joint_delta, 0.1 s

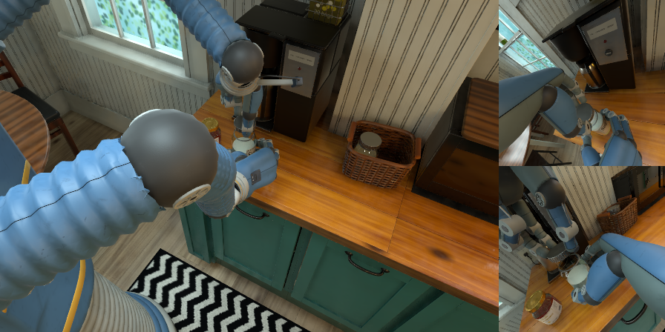R joints 108 -11 26 95 157 -43 -126, 667 252 997, 0 85 -53, 100 0 0, 66, tips 27 27 198, 42 119 200, 11 120 199, -19 69 90. L joints 120 21 53 97 94 95 -35, 666 258 1126, 0 1 -100, -18 -98 -1, 57, tips 27 -32 198, 42 -114 200, 11 -115 199, -18 -68 91. Torso joints 381. Camera 449 -438 1768, 21 62 -76, 96 -29 3

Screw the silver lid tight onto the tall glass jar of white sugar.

R501501500501499500501486t504531494i499484497m500485496r500500500 L477469496444542533551485t501491498i500504499m500503499r500499499
